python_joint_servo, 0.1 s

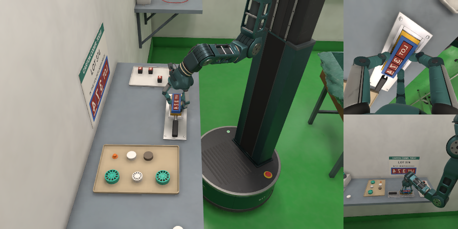R joints -10 -3 113 -27 -76 -140, 421 8 41, 5 -2 -100, -85 52 -5, 45, tips 0 -35 153, 25 14 151, -25 14 151. Torso joints 761. Base. Camera 886 803 857, -34 -63 -70, -88 48 0
arm.servo_j([-0.182, -0.056, 1.968, -0.479, -1.329, -2.439])
arm.gripper.move(0.045)
arm.move_thumb(0.000, -0.035, 0.153)
arm.move_index(0.025, 0.014, 0.151)
arm.move_middle(-0.025, 0.014, 0.151)
torso.move(0.761)
base.move(0.000, 0.000, 0.000)

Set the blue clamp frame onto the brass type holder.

arm.servo_j([-0.182, -0.057, 1.967, -0.481, -1.326, -2.438])
arm.gripper.move(0.031)
arm.move_thumb(0.000, -0.034, 0.152)
arm.move_index(0.024, 0.014, 0.150)
arm.move_middle(-0.024, 0.014, 0.150)
